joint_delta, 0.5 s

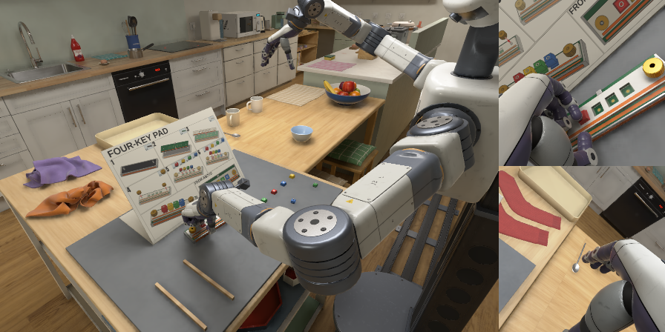R joints 108 29 -76 87 -106 93 -125, 613 -109 402, 0 0 -100, 100 0 0, 96, tips 15 -12 123, 21 106 124, 4 106 125, -13 107 122, -28 104 102. L joints 65 73 -84 96 70 -35 17, 568 399 32, 3 -1 -100, -97 23 -3, 7, tips 18 -31 107, 18 -61 105, 6 -43 74, -9 -40 66, -22 -39 59. Torso joints 625. Base. Camera 99 828 633, 49 -70 -53, -83 -56 -3

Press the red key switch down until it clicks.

R501502501503501501500500 L513532516606439428601511t499505500i497489507m500500500r500500500l500500500
